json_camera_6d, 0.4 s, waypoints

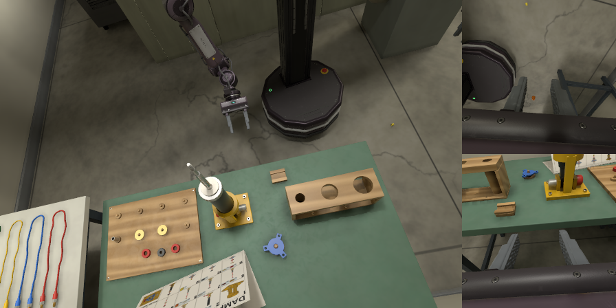R 37 -104 1095, 22 97 -3, -97 23 13, 58. L 908 -464 1050, -1 53 85, 26 82 -51, 34. Base. Camera 1745, -21 -40 -89
{"right": {"position": [0.037, -0.104, 1.095], "rotation": [-0.131, -0.002, -0.991, -0.966, 0.226, 0.127], "gripper": 0.058}, "left": {"position": [0.908, -0.464, 1.050], "rotation": [0.966, -0.218, 0.141, 0.260, 0.823, -0.506], "gripper": 0.034}, "base": [0.000, 0.000, 0.000]}

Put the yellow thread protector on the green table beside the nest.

{"right": {"position": [0.036, -0.102, 1.098], "rotation": [-0.131, -0.002, -0.991, -0.966, 0.226, 0.128], "gripper": 0.058}, "left": {"position": [0.924, -0.508, 1.077], "rotation": [0.838, -0.259, 0.480, 0.489, 0.748, -0.448], "gripper": 0.034}, "base": [0.000, 0.000, 0.000]}
